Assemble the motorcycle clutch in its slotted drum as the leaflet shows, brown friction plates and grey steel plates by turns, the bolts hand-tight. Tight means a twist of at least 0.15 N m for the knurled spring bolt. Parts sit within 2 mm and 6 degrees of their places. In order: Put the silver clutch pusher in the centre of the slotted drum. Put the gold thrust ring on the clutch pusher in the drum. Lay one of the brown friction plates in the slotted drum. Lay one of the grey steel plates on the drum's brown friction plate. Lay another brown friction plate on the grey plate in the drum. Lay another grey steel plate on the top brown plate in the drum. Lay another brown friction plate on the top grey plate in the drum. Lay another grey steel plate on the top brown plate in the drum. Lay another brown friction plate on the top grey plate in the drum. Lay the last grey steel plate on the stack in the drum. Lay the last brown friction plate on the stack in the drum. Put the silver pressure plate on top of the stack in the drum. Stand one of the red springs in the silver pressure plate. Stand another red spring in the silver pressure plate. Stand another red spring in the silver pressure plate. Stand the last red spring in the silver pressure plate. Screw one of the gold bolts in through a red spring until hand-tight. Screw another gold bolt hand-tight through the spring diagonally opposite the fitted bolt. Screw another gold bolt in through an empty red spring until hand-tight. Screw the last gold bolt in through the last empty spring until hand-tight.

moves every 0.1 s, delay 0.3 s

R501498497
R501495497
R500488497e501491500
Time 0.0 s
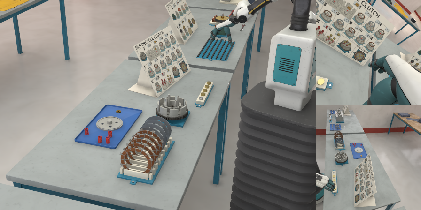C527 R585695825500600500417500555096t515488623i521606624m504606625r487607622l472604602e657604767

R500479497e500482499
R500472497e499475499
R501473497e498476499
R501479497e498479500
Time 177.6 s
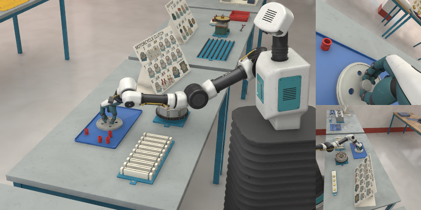C527 R441751701500600500415500553018t515530624i524563625m507563625r490540562l479539557e542713693

R502497500
Rr500501497l500500498
hold
hold
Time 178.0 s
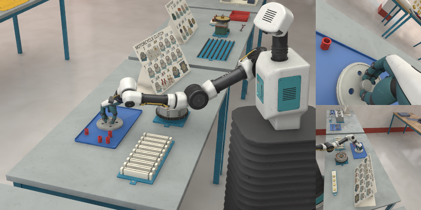C527 R442751701500600500415500553018t515530624i524563625m506563625r491540559l479540554e543714693

Rr499501499l500501499
R501490499
R501480499500499500500
R501471500500496501500r500502499l500501499
R502470501500492500500
R502468505499487500500
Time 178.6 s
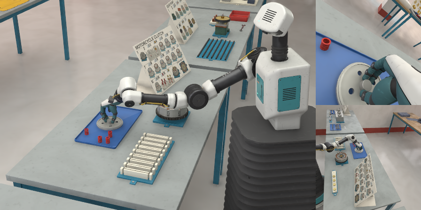C527 R442750701501600500415500553018t515530624i524563625m506563625r490542556l479541551e542714693

R502464510498483501500
R503460518497481501500
R504460525495480501500
R504461533494480502500
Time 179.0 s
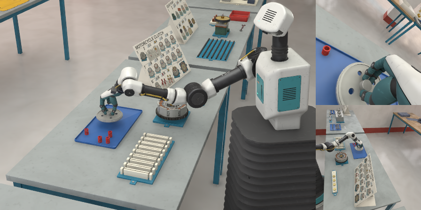C527 R442738703500600499409501541018t515530624i524563625m506563625r490543556l478542551e541713694

R505465540493480502500
R508469543492480502500
R513472542492480502500
R520476535494480502500
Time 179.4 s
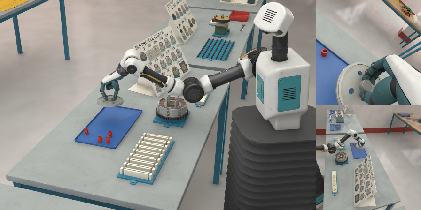C527 R443724713499600493401500515018t515530624i524563625m506563625r490543556l478542551e539711705

R528481526496479502500
R536487516498479501500
R542491508500479501500
R547494501501479501500
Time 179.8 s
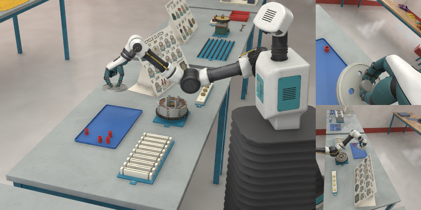C527 R448715728500599484401498488018t515530624i524563625m506563625r490543556l478542551e538708723

R550497495502479501500
R553499490503479501500
R556501486504479501500
R558503484504479501500
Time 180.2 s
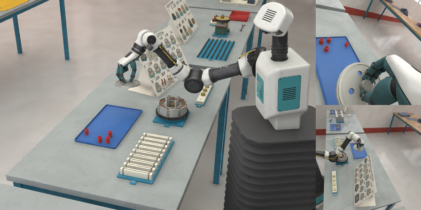C527 R464712731502599485408496460018t515530624i524563625m506563625r490543556l478542551e544714737

R557505483504479501500
R555505483504479501500
R552506483503480501500
R548507484503480501500
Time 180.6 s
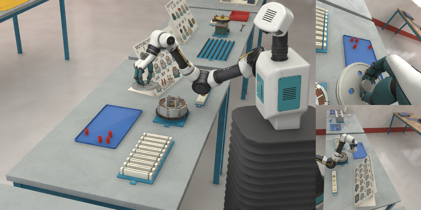C527 R486713727502600492424496436018t515530624i524563625m506563625r490543556l478542551e555722749

R544508486502479500500
R537508488502480500500
R529509491501481500500
R519509493500484500500
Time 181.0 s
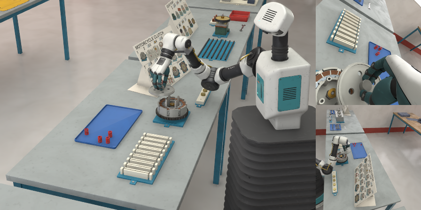C527 R505716721501600498445499417018t515530624i524563625m506563625r490543556l478542551e568724763

R510507496500488500500
R504504497500493500500
hold
hold
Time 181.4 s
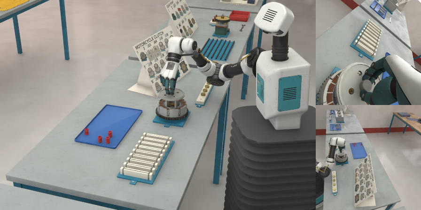C527 R515720719500600500467500406018t515530624i524563625m506563625r490543556l478542551e575721771

hold
R502501503500499500500
R503504506
R503504506
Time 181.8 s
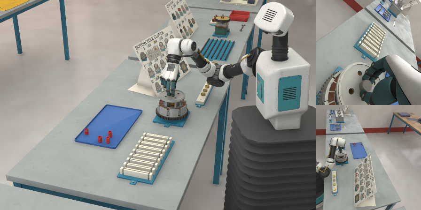C527 R516722718500600500471500404018t515530624i524563625m506563625r490543556l478542551e575722770

R502503502
R501502499500500501500
R500502498
hold
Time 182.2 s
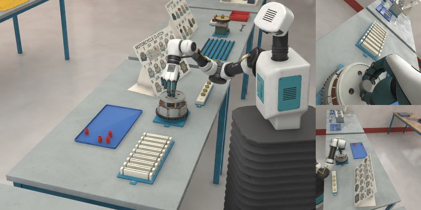C527 R516724721500600500472500404018t515530624i524563625m506563625r490543556l478542551e578720774

hold
hold
R501502499
R502507499
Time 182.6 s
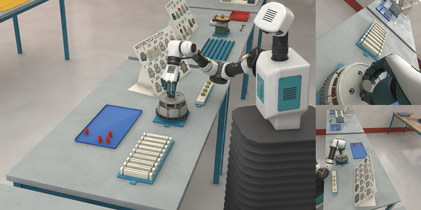C527 R516725720500600500472500404018t515530624i524563625m506563625r490543556l478542551e579720774

R502511499
R501511499
R501510499
R501509499
R501505499
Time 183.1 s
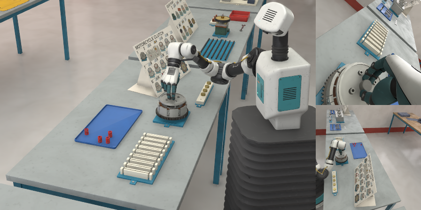C527 R516728720500600500472500404018t515530624i524563625m506563625r490543556l478542551e581721774

hold
hold
hold
R501499499t501510497i499494498m500495498
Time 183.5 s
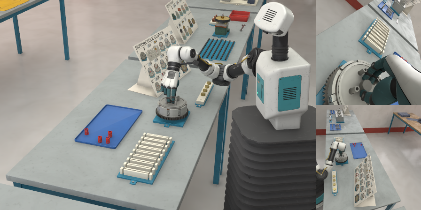C527 R516732720500600500472500404018t515530624i524563625m506563625r490543556l478542551e583723774

R501498499t501500500i500499500m500499500
Rt500498500i500502500m500502500
Rt500496500i500504500m500504500
Rt500492500i500510500m500510500r500499502l500499501
Rt500492500i500511500m500510500r500496504l501498505
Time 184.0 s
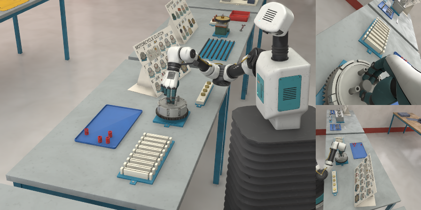C527 R516732720500600500472500404020t515528624i524563625m506563625r490543556l478542551e583724774

Rt500495500i500507500m500507500r500499505l500499504
Ri500502500r500499503l501498504
Rr500501505l500499504
Rl501499504
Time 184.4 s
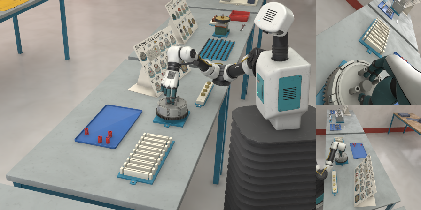C527 R516732720500600500472500404038t515521624i524574625m506573625r490541558l478540553e583723774

R501492499l500501503
R501479499r500500502l500500502
R499471499500503500500l500500501
R497471499500507499500r500499501
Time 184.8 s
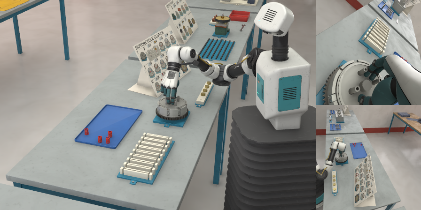C527 R516732720500600500472500404039t515520624i524574625m506574625r490541564l479539558e583723774

R490476500499513498500r500499501
R478479501498519497500
R462484504496523495500
R448491506494524493500
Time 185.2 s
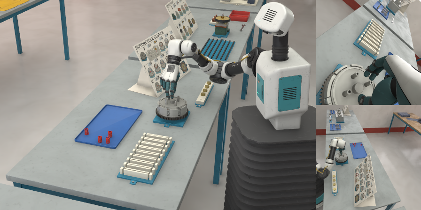C527 R515723721500600500466500406039t515520624i524574625m506574625r490541565l478539560e579720774

R438498507493523492500
R434504506492521492500
R434508504494520493500
R434511502496520494500
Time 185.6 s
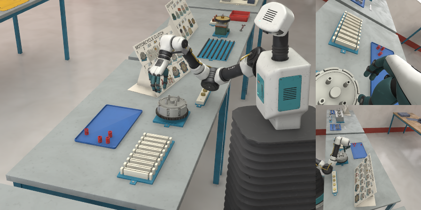C527 R499718722507599492439498421039t515520624i524574625m506574625r490540566l479539560e567724762

R436514496499519497500
R438518489502518500500
R441523480507516503500
R447526472513515506500
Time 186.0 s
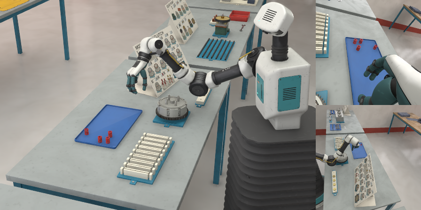C527 R473722723514597480420500440039t515520624i524574625m506574625r490540566l479539560e551721743

R453527469515514507500
R459524470515515507500
R468518477512515506500
R477511485508514505500
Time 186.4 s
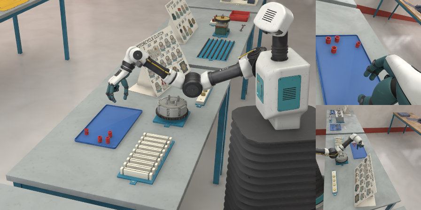C527 R450731715508599487409502459039t515520624i524574625m506574625r490540566l479539560e541714723

R486506493504510503500
R494502498502505502500
hold
hold
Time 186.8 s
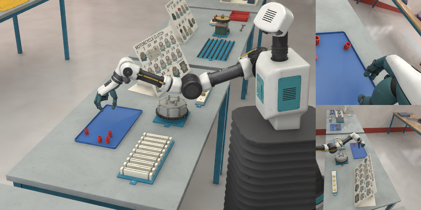C527 R438738708501600499403501477039t515520624i524574625m506574625r490540566l479539560e538709709

hold
B501501500
B504507498
B511517495
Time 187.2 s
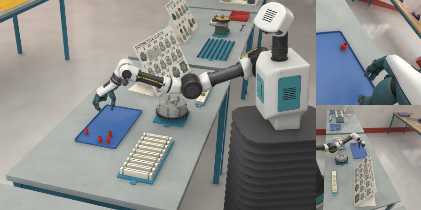C527 R437739708500600500402500479039t515520624i524574625m506574625r490540566l479539560e537708707

B520529492
B526540490
B531547488
B533549487
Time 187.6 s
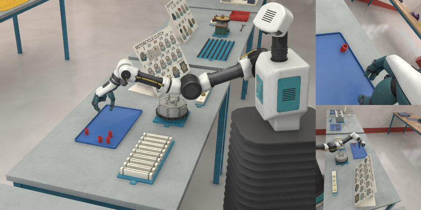C527 R435738705500600500402500480039t515520624i524574625m506574625r490540566l479539560e536708704

B532548488
B528543489
B523535491
B515523494
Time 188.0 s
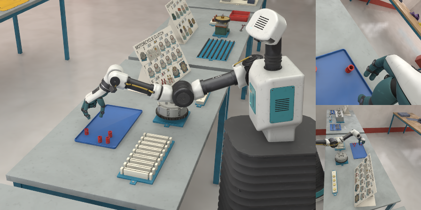C527 R425739689500600501401500483039t515520624i524574625m506574625r490540566l479539560e527707687

B507511497
hold
hold
hold
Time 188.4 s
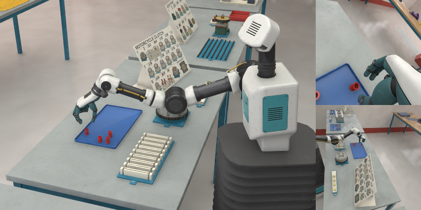C527 R418739680500600501401500486039t515520624i524574625m506574625r490540566l479539560e520708674

hold
hold
hold
hold
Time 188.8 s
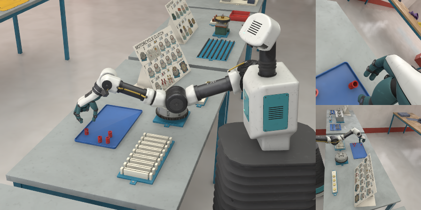C527 R419739681500600500401500486039t515520624i524574625m506574625r490540566l479539560e519708673

hold
hold
hold
R500506496500501500500t500503500i500497500m501497500
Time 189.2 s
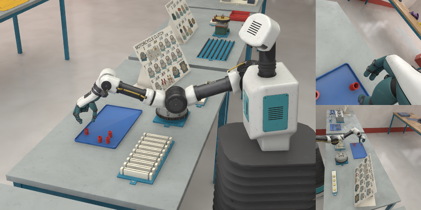C527 R419739680500600500401500486039t515520624i524574625m506574625r490540566l479539560e519708673

R499514493500502500500t500505500i500495500m501496500
R499520493500503500500i500495500m500496500
R499519495t500504500i500495500m500496500
R500517497t500504500i500495500m500496500
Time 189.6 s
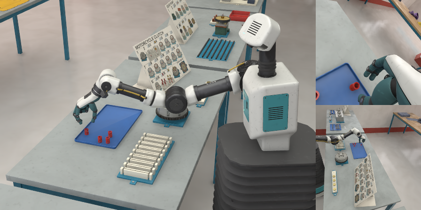C527 R419740680500600500401500487037t515521624i524573625m506573625r490540566l479539560e519708673

R501513498i500495500m500496500
R502507499t500504500i500495500m500496500
Rt500504500i500495500m500496500
Rt500504500i500495500m500496500
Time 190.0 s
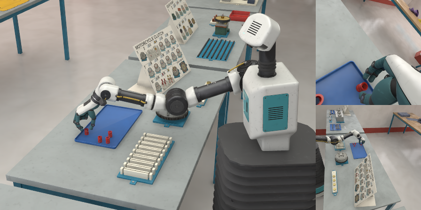C527 R418748678500600500401500489026t515526624i524566625m506568625r490540566l479539560e520709671

Rt500504500i500495500m500496500
Rt500504500i500495500m500496500
Rt500499500i500499500m500496500
Rm500496500
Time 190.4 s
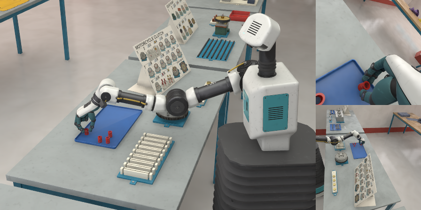C527 R418750678500600500401500489016t515530624i524560626m506563625r490540566l479539560e520710671

Rm500495500
Rm500498500
Rt500507499i499496499m500500499
Rt500509498m500500499r500500497l501500498
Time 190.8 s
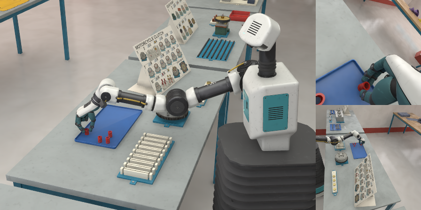C527 R418750678500600500401500489015t515529625i524559626m506559625r490540566l479539560e520710671

R501492499t500508498
R501481499500499500500i499495499m500497499l501500497
R502473501500495500500t501507498i499494498r500500497l500500497
R505472504500489500500t501508498m500496498
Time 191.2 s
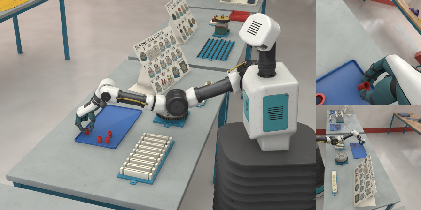C527 R418750678500600500401500489012t515531624i524559626m506559625r490540564l479539559e520710671

R511472512498484500500r500500497l500500498
R517470523497481500500r500500497l501501498
R525469536495480500500t502510498l501501498
R532470547494482499500t502511497i499494498m499496499r500501497l500501498
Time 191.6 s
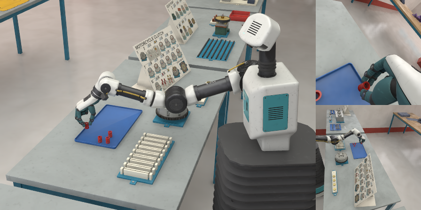C527 R419741679500600500402500479012t515531624i524558626m507558625r490540561l479539555e519707673

R537474553493486499500t502512497l500501498
R540477555493489499500i499493498
R543480555494490498500m500496498r499501499l500501499
R546482552494489498500
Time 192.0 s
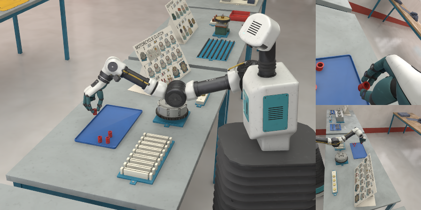C527 R428730694501600494410498456011t515532624i524558626m506558625r491541558l479540553e520707686

R551483546495486499500
R557484537496482500500r500501499l500501499
R563485526498478501500
R569487513501474502500
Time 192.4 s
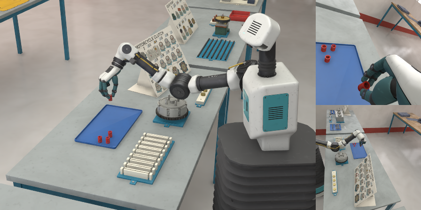C527 R444723715504599486418496443011t515532624i524558626m506558625r490541557l479541552e527708707

R571490500503471503500
R570493488504470503500
R569495480504469503500
R567497476504468503500
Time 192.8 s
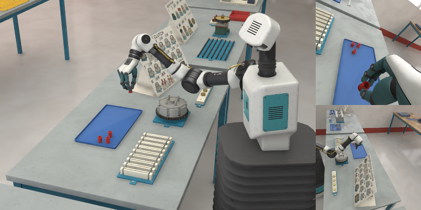C527 R469718724505599488439493421011t515532624i524558626m506558625r490542556l478542551e542710727

R563500476504468503500
R555503479503470503500
R542506483502475502500
R528508488500481501500
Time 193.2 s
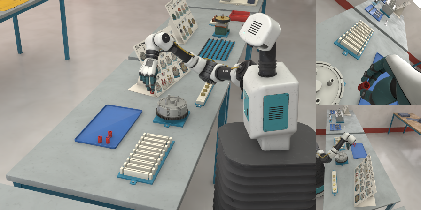C527 R495717718503600497477498403011t515532624i524558626m506558625r490542556l478542551e564706743

R514508493500488500500
R506504497
hold
hold
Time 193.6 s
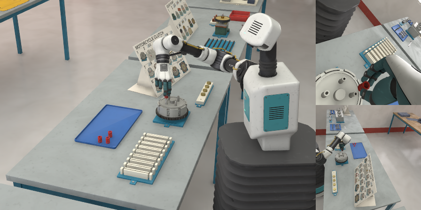C527 R509720713500600500508500400011t515532624i524558626m506558625r490542556l478542551e577694752

Ri498492497r500501500
hold
hold
R500499499
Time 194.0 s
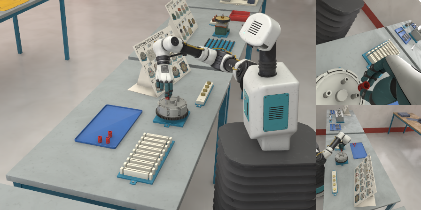C527 R510721712500600500511500401011t515532624i524558626m506558625r490542556l478542551e578694752

hold
hold
hold
R499500505
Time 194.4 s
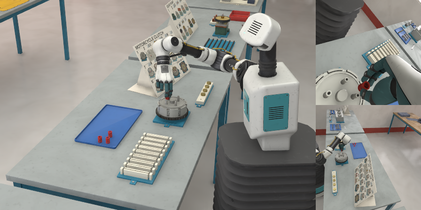C527 R510721712500600500511500401011t515532624i524558626m506557625r490543556l478542551e577694752

R497503511
R497505510
R499507505
R500509501
R501510500
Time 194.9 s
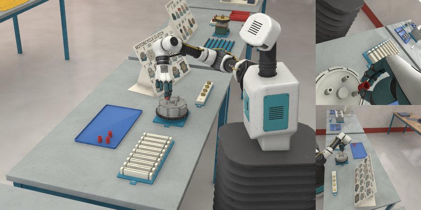C527 R509721714500600500511500401011t515532624i524558626m506557625r490543556l478542551e577695752

R501512499
R501513499
R501508499
R501502499
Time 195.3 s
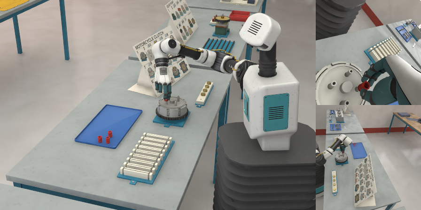C527 R509725716500600500511500401011t515532624i524558626m506557625r490543556l478542551e578696752

hold
hold
Rt501506499i499496499m500499500
Rt500499500i500499500m500499500
